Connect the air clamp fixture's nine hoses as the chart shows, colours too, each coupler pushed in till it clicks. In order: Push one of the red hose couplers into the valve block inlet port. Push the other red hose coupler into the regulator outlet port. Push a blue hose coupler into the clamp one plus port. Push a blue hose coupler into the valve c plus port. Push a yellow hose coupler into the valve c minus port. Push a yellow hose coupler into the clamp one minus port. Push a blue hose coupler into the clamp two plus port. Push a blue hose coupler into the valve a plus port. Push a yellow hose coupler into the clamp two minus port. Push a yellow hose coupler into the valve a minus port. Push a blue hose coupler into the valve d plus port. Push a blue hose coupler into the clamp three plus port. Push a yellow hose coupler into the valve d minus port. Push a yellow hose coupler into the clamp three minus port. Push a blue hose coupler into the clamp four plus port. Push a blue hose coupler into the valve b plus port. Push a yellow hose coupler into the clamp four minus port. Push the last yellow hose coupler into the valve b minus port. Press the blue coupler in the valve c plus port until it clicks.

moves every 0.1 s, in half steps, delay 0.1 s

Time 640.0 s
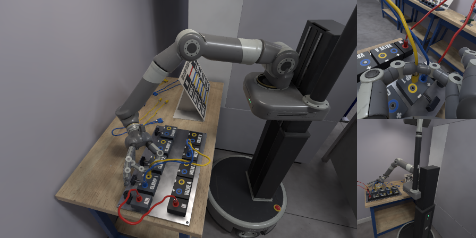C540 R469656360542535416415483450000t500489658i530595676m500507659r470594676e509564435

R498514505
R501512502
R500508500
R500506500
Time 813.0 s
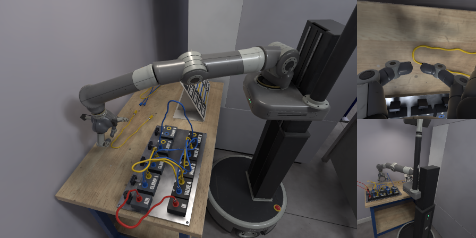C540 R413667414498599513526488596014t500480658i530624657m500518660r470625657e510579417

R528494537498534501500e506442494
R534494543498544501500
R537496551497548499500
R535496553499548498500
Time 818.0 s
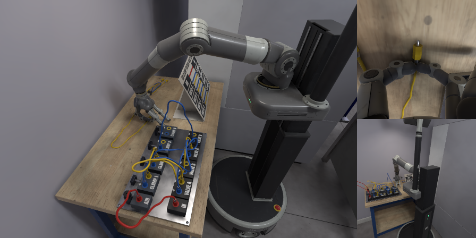C540 R451684464507600497593493465000t500487658i530623658m500509661r470622658e513554426

R498496501i500492506r500492506
R498490501i500492506r500492506
R499482503i500492505r500492506
R500474500i500494504r500492505
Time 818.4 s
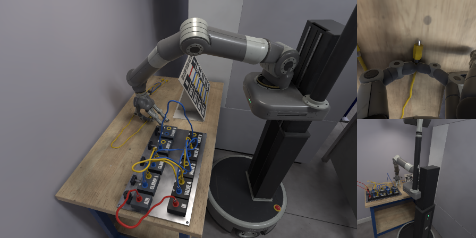C540 R451682464507600497593492465000t500487658i530612667m500508661r470616663e513553426

R500464500r500492505
R500462500i500496502r500492505
R500468500i500497502r500493504
R500478500i500497502r500493504
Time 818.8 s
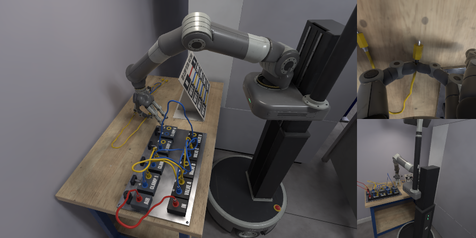C540 R451675464507600497593493465000t500487658i530605672m500508661r470606670e515549425

R500488500i500497501r500494504
Ri500499500r500495503
Ri500499500r500494503
Ri500497501
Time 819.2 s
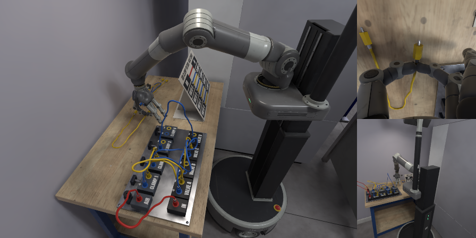C540 R451672464507600497593493465000t500487658i530601674m500508661r470599674e516547425

R500496500i500496502
R500472500i500496502
R502444499i500496502
R502416499
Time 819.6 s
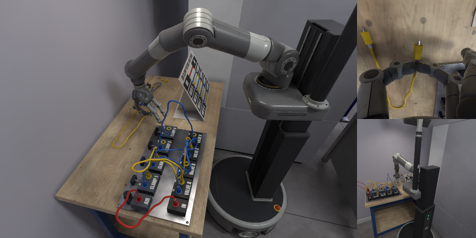C540 R450670464507600497593493465000t500487658i530598675m500508661r470595676e516545425

R502396499
R505390496
R510394492498502501500i500499500
R524412479494504502500
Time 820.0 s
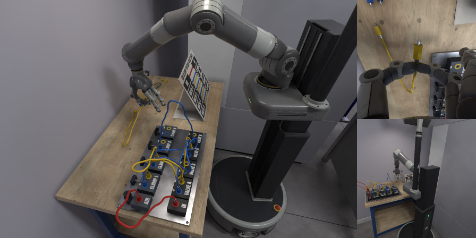C540 R451652464506600497593493465000t500487658i530596676m500509661r470595676e523533424

R543434466491504503500
R564464446489504504500
R578486433490506501500
R587496426490506501500
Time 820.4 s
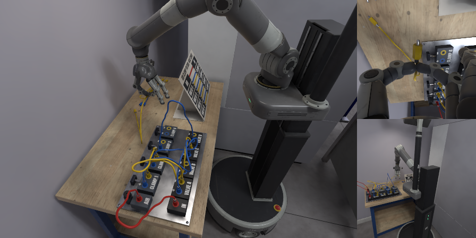C540 R460634456502600491592494462000t500487658i530594676m500509661r470595676e536518421

R588500425489506504500
R589500427489506504500
R587500428489504504500
R583508429487506505500
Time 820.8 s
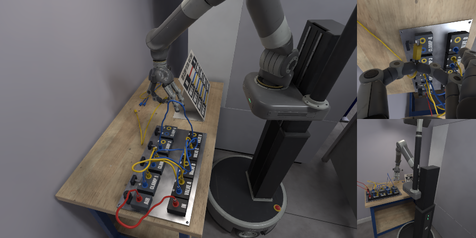C540 R480634439498599484591495458000t500487658i530595676m500509661r470595676e552505418

R579518435485508505500
R567536447484506508500
R552552461478506510500
R532550476473506514500
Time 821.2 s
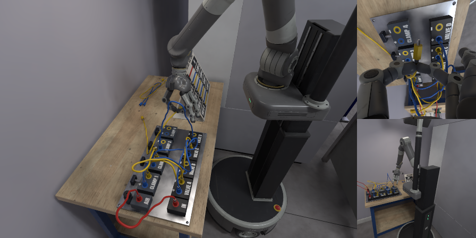C540 R497638425492596473589495454000t500487658i530595676m500509661r470595676e564498421

R518538492468504517500
R511524501458504521500
R502514506453504525500
R496510508452504527500
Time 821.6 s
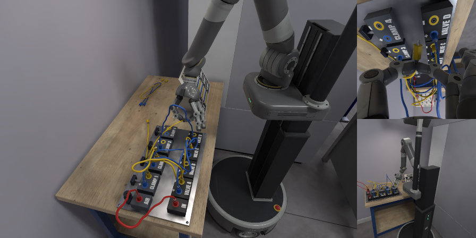C540 R502647420479585452587494452000t500487658i530595676m500509661r470595676e556500430

R498510507453502529500
R501510508453502529500
R504510507454504526500
R515512501461504522500
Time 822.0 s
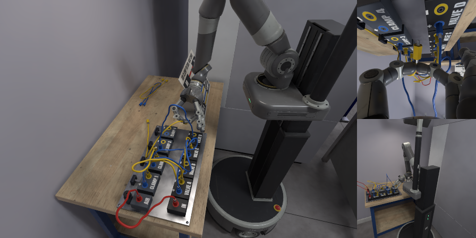C540 R502648421464559428587495451000t500487658i530595676m500509661r470595676e538513445

R530514496470502519500
R540520493482500510500
R541526490491500505500
R531528491
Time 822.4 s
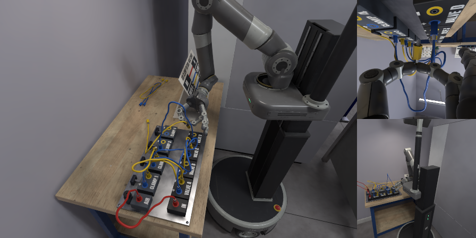C540 R508651420456538418587495451000t500487658i530595676m500509661r470595676e526528461

R520528495
R508522499
R503514501
R502508499
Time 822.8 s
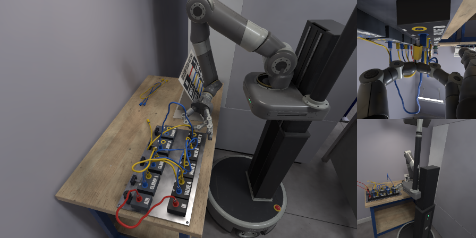C540 R513657419455536418587495451000t500487658i530595676m500509661r470595676e521536465

hold
hold
hold
R500504500
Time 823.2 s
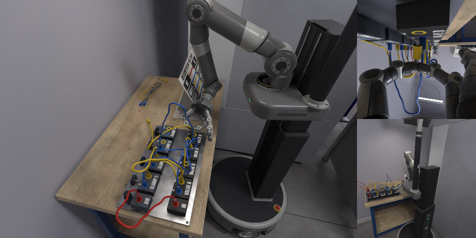C540 R513658418456536418587495451000t500487659i530595676m500509661r470595676e521538465

R499508498
R499510498
R502510499
R500508500
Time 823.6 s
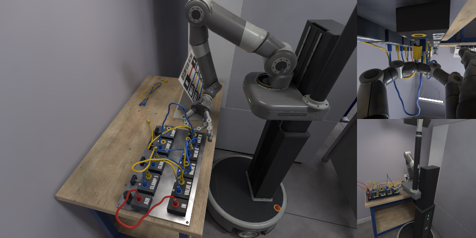C540 R513660418456536418587495451000t500487658i530595676m500509661r470595676e520539465

R500506500e494508494
R500506500
R501506502
R508504510
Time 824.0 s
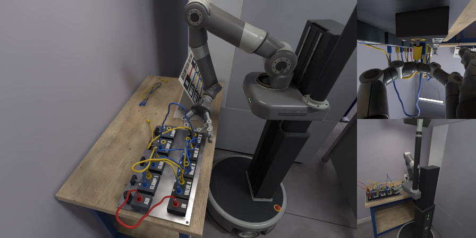C540 R513661418456536418587495451000t500487659i530595676m500509661r470595676e519541464

R514500516
R515502520m500471478
R513504521
R509508514
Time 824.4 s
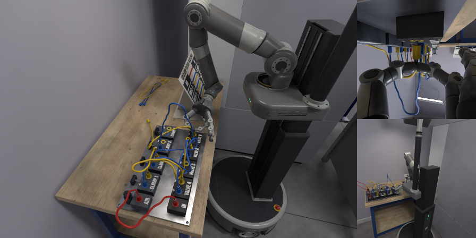C540 R515661421456536418587495451000t500487659i530595676m500509661r470595676e519542466

R504514507
R501518502
R497518503
R497516503
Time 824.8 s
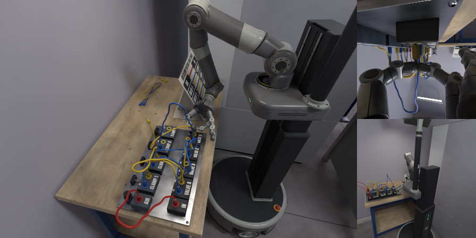C540 R517662422456535417587495451000t500487658i530595676m500509661r470595676e519544468

hold
hold
Rt500516489i500503499m500475481r500503499
Rt500506495i500514492m500488490r500514493
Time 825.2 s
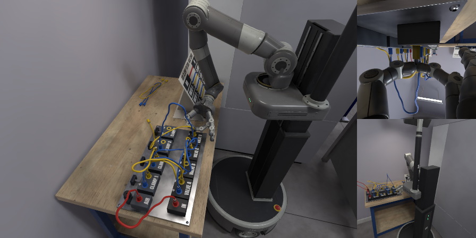C540 R516663422456535418587495451000t500487658i530595676m500509661r470595676e518545468

Rt500494498i500521487m500506497r500521488
Rt500490500i500524484m500512499r500516490
Rt500489501i500518487m500513500r500516489
Rr500512490
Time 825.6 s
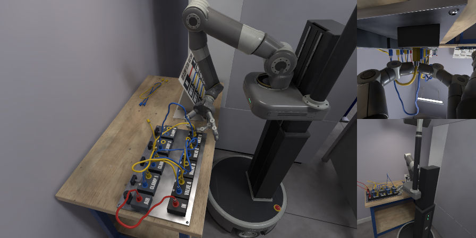C540 R516664422456536418587495451011t500481657i530618662m500516659r470614665e518545468

Rt500497500m500503500r500509493
hold
Ri500501499
hold
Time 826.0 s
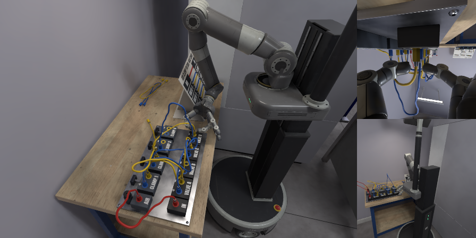C540 R516664422456536418587495451022t500477657i530624657m500522660r470625657e518545468

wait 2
R502496506
R506492511
R512486521
R514478529
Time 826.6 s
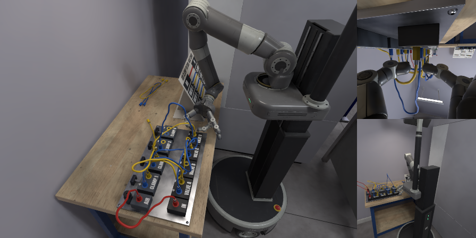C540 R517663423456536418587495451022t500477657i530624657m500522660r470625657e518545469

R505468528
R491460524
R474448509502498499500
R461438498505494496500e538418445
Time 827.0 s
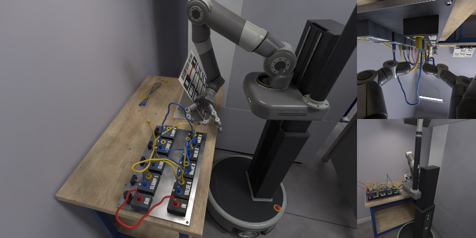C540 R518656430456536418587495451022t500477657i530624657m500522660r470625657e523537471

R464428493511490494500e550406419
R475422494514488493500e571398418
R486416496516488492500e590398431
R493414498517486494500
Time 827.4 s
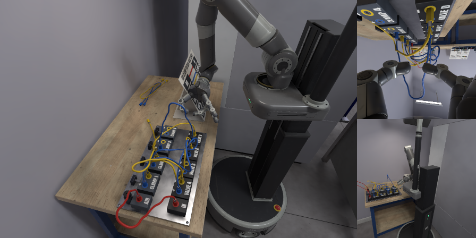C540 R510641429463544418590495456022t500477657i530624657m500522660r470625657e535517455

R495414498519484493500
R486414503522480490500
R474412509526478489500
R450430521528476490500
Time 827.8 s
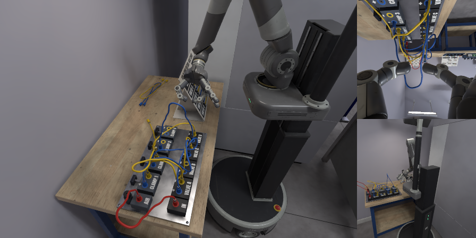C540 R509622429476558422594495467021t500477657i530624657m500522660r470625657e559497445

R425456534529476492500
R405480543530476494500
R396492549530476494500
R394498549528478497500
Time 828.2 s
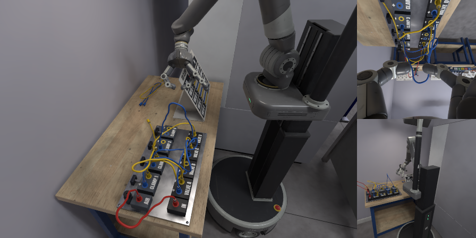C540 R494611436493575434598494483021t500477657i530624657m500522660r470625657e563495441

R392502550529478498500e417552480
R394508549531478498500
R397516546532476500500
R414538538533476503500
